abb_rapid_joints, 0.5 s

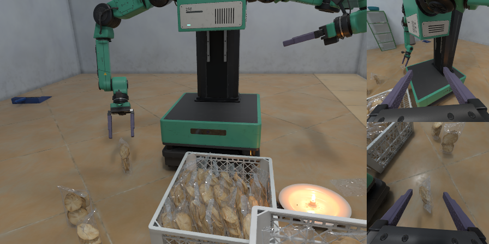R joints -8 80 -71 81 -115 -25 5, 224 -367 171, 55 18 -81, 31 -95 0, 80. L joints -67 60 63 116 148 -115 83, 170 281 530, -41 -87 -29, -91 42 4, 80. Torso joints 292. Camera 1188 156 622, -90 -24 -36, -24 97 -5
T_ROB_R: MoveAbsJ [-8.0,79.5,-71.4,81.3,-115.2,-25.2,4.8], vmax, fine, tool0;
T_ROB_R: g_MoveTo 80.0;
T_ROB_L: MoveAbsJ [-66.7,59.8,63.1,116.1,147.9,-115.1,83.4], vmax, fine, tool0;
T_ROB_L: g_MoveTo 80.0;
Set_torso [291.5];

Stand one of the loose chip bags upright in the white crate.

T_ROB_R: MoveAbsJ [-3.1,70.8,-72.7,71.2,-123.9,-22.6,11.9], vmax, fine, tool0;
